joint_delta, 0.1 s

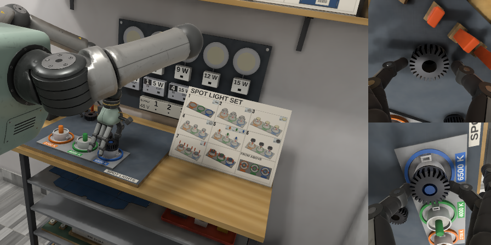R joints 107 29 -116 123 -68 3 7, 423 -122 79, 1 -1 -100, -99 11 -1, 49, tips 0 -34 144, 23 79 145, 0 33 146, -23 84 143. L joints 100 12 -127 65 -61 23 -93, 649 139 40, 0 -1 -100, 51 -86 1, 65, tips 0 42 145, 23 -102 129, 0 -40 147, -23 -101 131. Torso joints 701. Base. Camera -389 -651 626, 87 27 -41, 35 -93 13

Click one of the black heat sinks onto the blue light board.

R493497497496503492498485t500542482i500500500m500443467r500505497 L500501500501500500500501t500500500i500500501m500500500r500497497 B500500500
